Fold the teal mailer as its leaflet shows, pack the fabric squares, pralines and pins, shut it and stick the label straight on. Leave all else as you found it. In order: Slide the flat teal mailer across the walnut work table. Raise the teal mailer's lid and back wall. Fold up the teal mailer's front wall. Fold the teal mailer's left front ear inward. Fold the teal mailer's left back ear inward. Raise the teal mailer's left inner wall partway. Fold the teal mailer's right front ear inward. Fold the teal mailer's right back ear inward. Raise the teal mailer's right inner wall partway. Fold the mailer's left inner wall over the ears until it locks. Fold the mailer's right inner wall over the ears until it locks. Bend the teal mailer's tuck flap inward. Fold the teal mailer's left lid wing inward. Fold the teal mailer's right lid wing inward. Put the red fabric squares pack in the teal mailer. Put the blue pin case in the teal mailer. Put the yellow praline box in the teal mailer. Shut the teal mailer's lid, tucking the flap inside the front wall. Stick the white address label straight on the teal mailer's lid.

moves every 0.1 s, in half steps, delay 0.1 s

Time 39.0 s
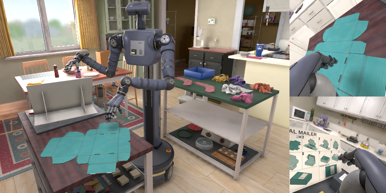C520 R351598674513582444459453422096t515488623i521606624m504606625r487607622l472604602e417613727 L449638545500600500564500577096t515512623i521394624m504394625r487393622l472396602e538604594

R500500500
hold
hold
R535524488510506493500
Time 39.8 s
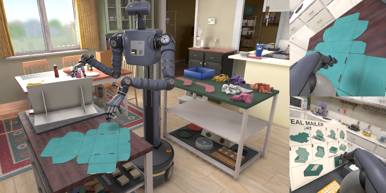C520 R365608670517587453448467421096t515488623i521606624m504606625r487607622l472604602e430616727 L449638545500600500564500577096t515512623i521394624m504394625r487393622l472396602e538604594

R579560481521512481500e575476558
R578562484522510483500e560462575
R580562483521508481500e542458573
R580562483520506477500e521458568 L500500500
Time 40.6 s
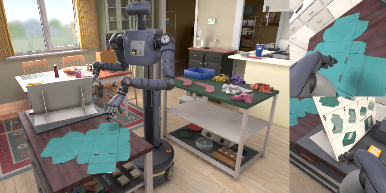C520 R402635662543588479435514425096t515488623i521606624m504606625r487607622l472604602e447604751 L449638545500600500564500577096t515512623i521394624m504394625r487393622l472396602e538604594

R581532448523504477500
R576520430527500489500
R567512417527494504500e464554411
R552506412521486520500e457548406
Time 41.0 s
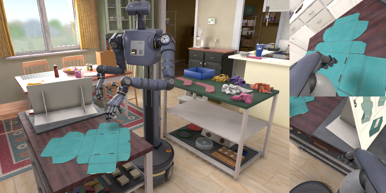C520 R420641649554584495437536431096t515488623i521606624m504606625r487607622l472604602e442609743 L449638545500600499564500577096t515512623i521394624m504394625r487393622l472396602e538604594

R538502417512478528500
R528498426500476532500
R521498435489476534500
R517498443483478533500
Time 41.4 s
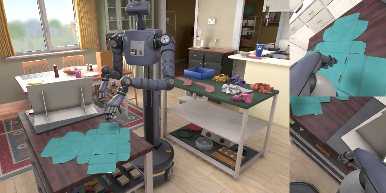C520 R427642632534594506441527423096t515488623i521606624m504606625r487607622l472604602e435618724 L449639545500600500564500577096t515512623i521394624m504394625r487393622l472396602e538604594

R513496451477480530500
R509496456473480528500
R507496459472482526500
R506496462469484526500
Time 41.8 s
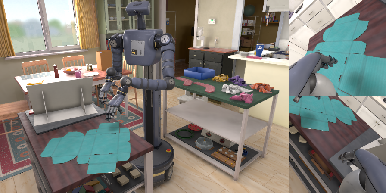C520 R429641621512599493451500413096t515488623i521606624m504606625r487607622l472604602e433618722 L449639545500600500564500577096t515512623i521394624m504394625r487393622l472396602e538604594

R505498465469486526500
R507500467468488524500
R505498468466488525500
R503498469466490525500
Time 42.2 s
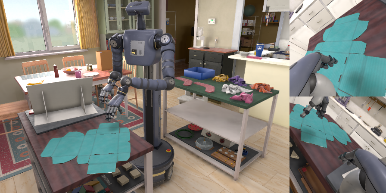C520 R429641612495595470464470412096t515488623i521606624m504606625r487607622l472604602e434617726 L449638545500600500564500577096t515512623i521394624m504394625r487393622l472396602e538604594

R504498471467490522500
R505500482480494513500
R501500494493498504500
R500498500
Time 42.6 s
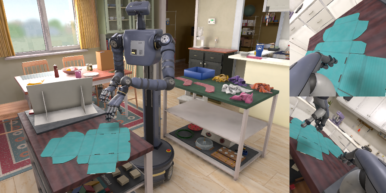C520 R430640606485587453474450417096t515488623i521606624m504606625r487607622l472604602e438616730 L449638545500600500564500577096t515512623i521394624m504394625r487393622l472396602e538604594

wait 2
R500500500
hold
R502498499
hold
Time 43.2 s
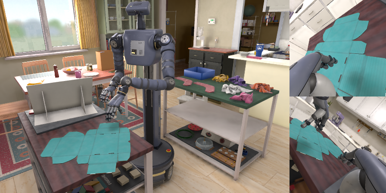C520 R430640606485587452474450417096t515488623i521606624m504606625r487607622l472604602e438616730 L449638545500600500564500577096t515512623i521394624m504394625r487393622l472396602e538604594

hold
hold
B500500502
B500500508
B500500517
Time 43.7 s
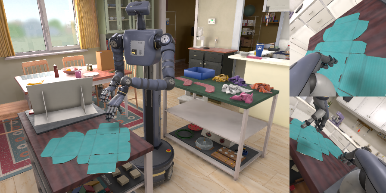C520 R430640606485587452474450417096t515488623i521606624m504606625r487607622l472604602e438616730 L449638545500600500564500577096t515512623i521394624m504394625r487393622l472396602e538604594

R500500500 B500500526
R502500499 B500500533
L504500499 B500500541
B500500548
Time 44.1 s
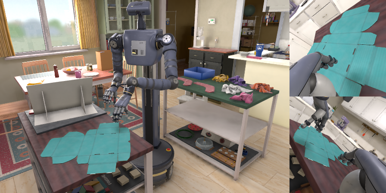C520 R437640600489587451481450415096t515488623i521606624m504606625r487607622l472604602e435616725 L461638541500600500557500582096t515512623i521394624m504394625r487393622l472396602e544604598

B500500555
R502500499 B500500561
B500500567
B500500571
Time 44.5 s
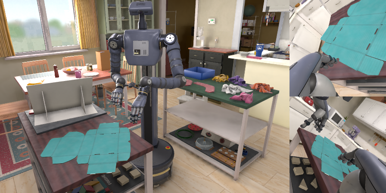C520 R454640591498587450497450414096t515488623i521606624m504606625r487607622l472604602e430616714 L488639537500600500542500591096t515512623i521394624m504394625r487393622l472396602e559604606

B500500575
B500500578
B500500580
L503500501 B500500580
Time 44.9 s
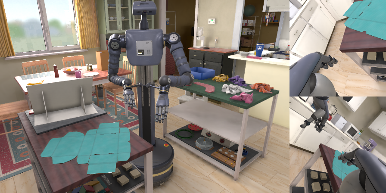C520 R478640583509587451517450415096t515488623i521606624m504606625r487607622l472604602e426616698 L524639539500600500520500598096t515512623i521394624m504394625r487393622l472396602e576604622

B500500581
B500500581
B500500579
B500500576
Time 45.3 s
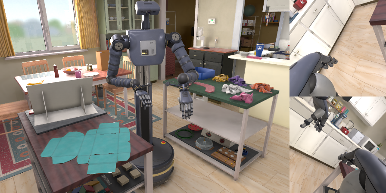C520 R504640581521587455537450422096t515488623i521606624m504606625r487607622l472604602e426616680 L560639550500600500495500600096t515512623i521394624m504394625r487393622l472396602e590604644

B500500573
L497498499 B500500569
B500500563
B500500557
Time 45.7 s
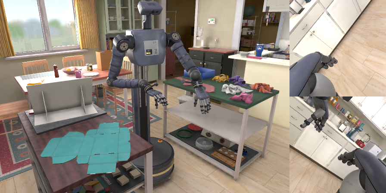C520 R528640585531587460553450432096t515488623i521606624m504606625r487607622l472604602e430616664 L589638566500600500473500596096t515512623i521394624m504394625r487393622l472396602e598604666

B500500551
B500500545
L499500498 B500500537
B500500528
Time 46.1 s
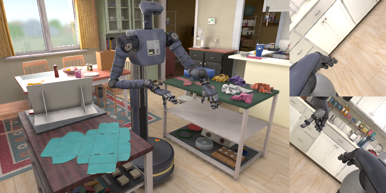C520 R543640591536587466563450441096t515488623i521606624m504606625r487607622l472604602e435616653 L606638582500600500459500591096t515512623i521394624m504394625r487393622l472396602e600604682

R497500499 B500500520
B500500512
L496500498
hold
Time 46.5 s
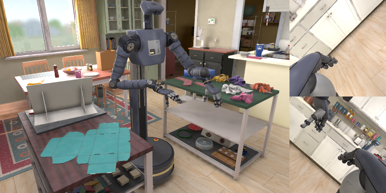C520 R548640593538587468566450444096t515488623i521606624m504606625r487607622l472604602e437616649 L612638587500600500454500589096t515512623i521394624m504394625r487393622l472396602e600604688

hold
hold
hold
B501500500
B506500499
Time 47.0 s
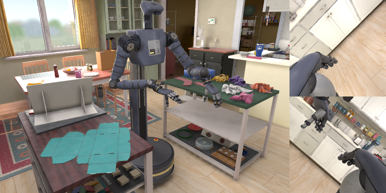C520 R547640593538587468566450444096t515488623i521606624m504606625r487607622l472604602e437616649 L611639587500600500454500589096t515512623i521394624m504394625r487393622l472396602e600604688

B514500496
B523500493
B531500490
B539500487
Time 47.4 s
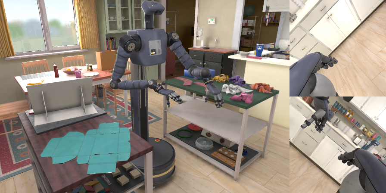C520 R550640589538586467565450444096t515488623i521606624m504606625r487607622l472604602e440616645 L613638582501600500455501589096t515512623i521394624m504394625r487393622l472396602e603604683

B546499485
B552499483
B558499483
B562499482
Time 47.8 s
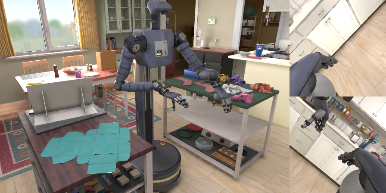C520 R558640571536586465563450441096t515488623i521606624m504606625r487607622l472604602e450616632 L621638561501600500459500591096t515512623i521394624m504394625r487393622l472396602e615604662

B565499480
B568499480
B569499479
L499500498 B569499479
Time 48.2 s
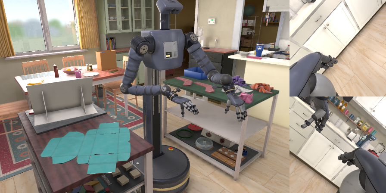C520 R568640545534587463559450437096t515488623i521606624m504606625r487607622l472604602e465616612 L631638531500600500465500594096t515512623i521394624m504394625r487393622l472396602e631604633

B567498479
B565499480
B562499483
B558499483
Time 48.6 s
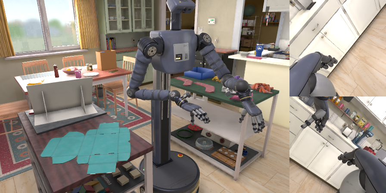C520 R577640516532587461555450433096t515488623i521606624m504606625r487607622l472604602e478616591 L638639499500600500471500596096t515512623i521394624m504394625r487393622l472396602e645604600

B552499483
B545499487
B538499489
B531499491
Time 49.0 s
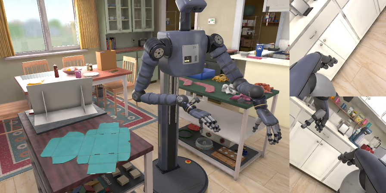C520 R583640494530587460552450431096t515488623i521606624m504606625r487607622l472604602e487616573 L643639473500600500476500597096t515512623i521394624m504394625r487393622l472396602e655604575

B523500494
B514500498
B505500498
B500500495
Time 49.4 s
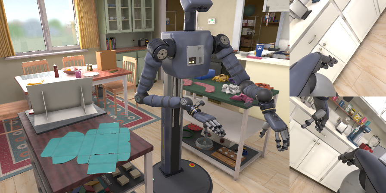C520 R585640484529587459550450429096t515488623i521606624m504606625r487607622l472604602e492616565 L645639462500600500478500597096t515512623i521394624m504394625r487393622l472396602e659604563

B498500489
B498500482
B498500475
B497500468
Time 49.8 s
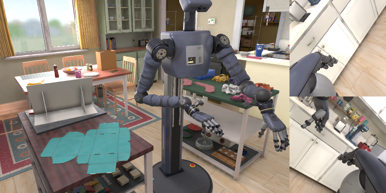C520 R582640484528587458548450428096t515488623i521606624m504606625r487607622l472604602e491616567 L641638461500600500480500598096t515512623i521394624m504394625r487393622l472396602e658604561

B496500462
R497498502 L497498502 B496500456
B495500450
B494500444
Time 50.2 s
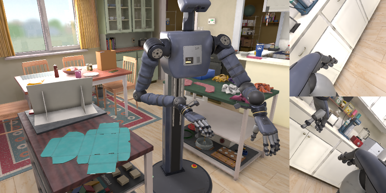C520 R569640484523587455540450423096t515488623i521606624m504606625r487607622l472604602e488616577 L626638453500600500492500600096t515512623i521394624m504394625r487393622l472396602e654604551

L499500498 B494500439
B494500435
B493500431
B492500427
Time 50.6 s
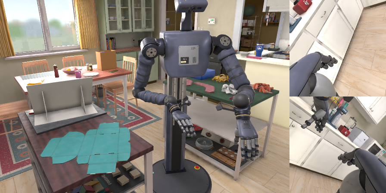C520 R549640486514587452525450417096t515488623i521606624m504606625r487607622l472604602e486616593 L599639446500600500510500600096t515512623i521394624m504394625r487393622l472396602e644604537

R498500501 L498500501 B492500423
B492500420
B492500418
B492500417
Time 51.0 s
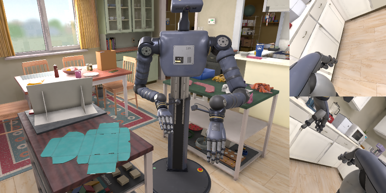C520 R525640495503587450505450414096t515488623i521606624m504606625r487607622l472604602e488616613 L564639445500600500533500595096t515512623i521394624m504394625r487393622l472396602e629604522

B491500416
B491500416
B491500416
B492500417
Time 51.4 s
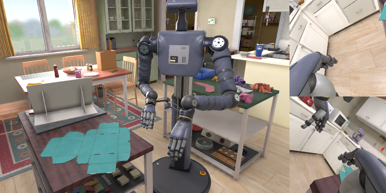C520 R501640511490587451484450415096t515488623i521606624m504606625r487607622l472604602e496616634 L527639452500600500555500583096t515512623i521394624m504394625r487393622l472396602e610604511

B492500418
B492500421
B492500424
B492500428
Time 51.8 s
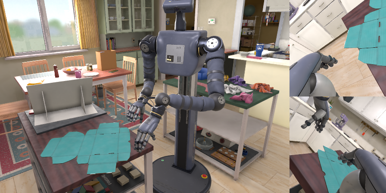C520 R483640531479587455463450422096t515488623i521606624m504606625r487607622l472604602e508616652 L493639468500600500574500567096t515512623i521394624m504394625r487393622l472396602e588604505

B493500432
B493500436
B494500441
L502500499 B494500447
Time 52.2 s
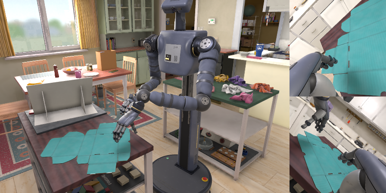C520 R472640551470587460448450431096t515488623i521606624m504606625r487607622l472604602e521616664 L469639487500600499586500550096t515512623i521394624m504394625r487393622l472396602e569604504

R502500499 B495500454
B496500460
L502500499 B496500466
R499500498 L501500497 B497500473
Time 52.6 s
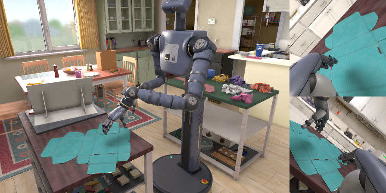C520 R467640566464587465438450439096t515488623i521606624m504606625r487607622l472604602e532616671 L454638504500600499593500537096t515512623i521394624m504394625r487393622l472396602e556604505

B498500481
B499500488
R501500497 L501500497
hold
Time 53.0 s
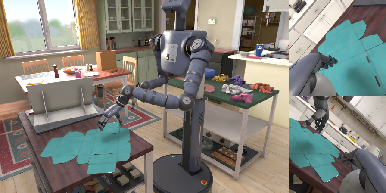C520 R465640573462587467434450444096t515488623i521606624m504606625r487607622l472604602e537616674 L449638512500600499595500531096t515512623i521394624m504394625r487393622l472396602e550604507

L502500499
hold
hold
hold
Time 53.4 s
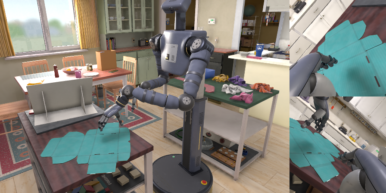C520 R465640573462587468434450444096t515488623i521606624m504606625r487607622l472604602e537616673 L449639511500600500595500531096t515512623i521394624m504394625r487393622l472396602e551604506

L475516488500484500500
L447534475500466500500
L436540473502460499500
L436538473502460499500
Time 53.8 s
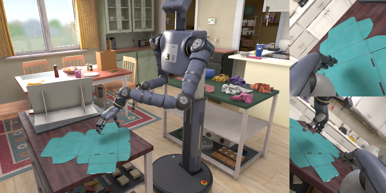C520 R465640573462587468434450444096t515488623i521606624m504606625r487607622l472604602e537616673 L444642509500600500590500543096t515512623i521394624m504394625r487393622l472396602e545604510

L438538472500458500500
L444536475498462501500
L466520485498478501500
L488506496498492501500
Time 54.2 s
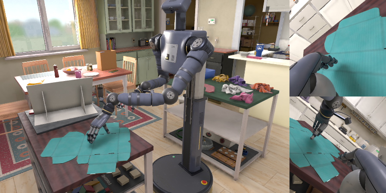C520 R465640573462587468434450444096t515488623i521606624m504606625r487607622l472604602e537616673 L430651503501600501574499567096t515512623i521394624m504394625r487393622l472396602e529598520

L499500498
hold
L502502499
L500522500
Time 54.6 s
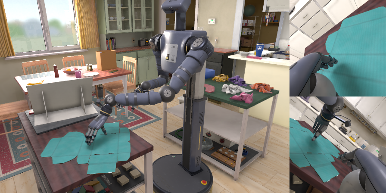C520 R465640573462587467434450444096t515488623i521606624m504606625r487607622l472604602e537616673 L429652502500600501571499570096t515512623i521394624m504394625r487393622l472396602e527597521

L499542498
L500536500
L500520500
L502516499
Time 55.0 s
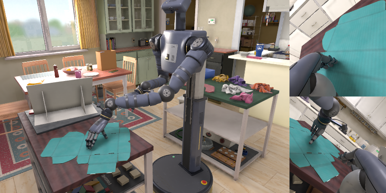C520 R465640573462587467434450444096t515488623i521606624m504606625r487607622l472604602e537616673 L429658502500600500572499570096t515512623i521394624m504394625r487393622l472396602e526597523

L507520503502498499500
L524518522502490496500
L545518542502480496500
L556516554504472495500m500505502
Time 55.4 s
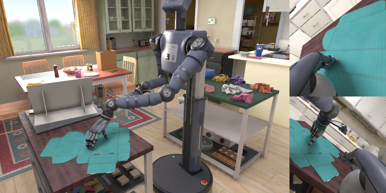C520 R465640573462586467434450444096t515488623i521606624m504606625r487607622l472604602e537616673 L430658504499600499569501572096t515512623i521394624m504389624r487393622l472396602e528599524

L559516556504468495500m500506502e532534527
L555516557505464497500m500507503e526526524
L554516555505464497500m500508503e519518521
L555516557504464495500m499509503e515514519
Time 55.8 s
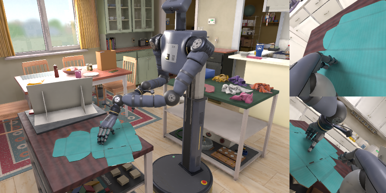C520 R466640573462586467434450444096t515488623i521606624m504606625r487607622l472604602e537616673 L441658516498600499551502586096t514512623i521394624m504389624r487393622l472396602e535606529

L555516557504464495500t501501500m499510502e510512515
L555516557507468496500m499511502e510510508
L553518554507476496500m499511502e513510508
L537518533507486496500
